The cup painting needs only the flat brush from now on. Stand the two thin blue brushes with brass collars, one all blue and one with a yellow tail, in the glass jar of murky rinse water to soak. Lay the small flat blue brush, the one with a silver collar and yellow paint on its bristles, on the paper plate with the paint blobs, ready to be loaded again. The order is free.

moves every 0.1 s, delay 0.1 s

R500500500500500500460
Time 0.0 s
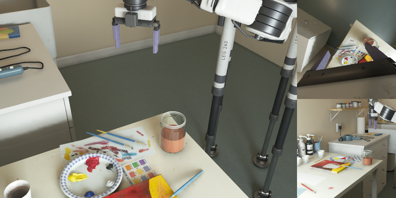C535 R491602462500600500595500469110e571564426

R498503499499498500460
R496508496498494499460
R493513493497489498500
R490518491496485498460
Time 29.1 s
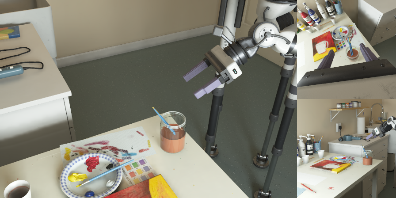C535 R528613425420558483480501598080e661605426

hold
hold
hold
hold
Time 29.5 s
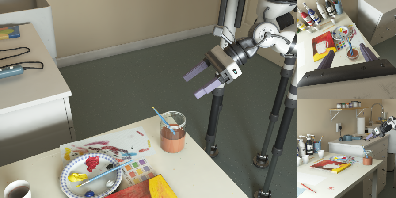C535 R528613425420558483480501598080e661605426

hold
hold
hold
hold
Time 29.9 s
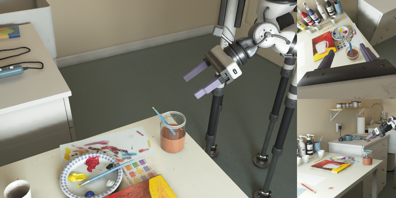C535 R528613425420558483480501598080e661605426

done
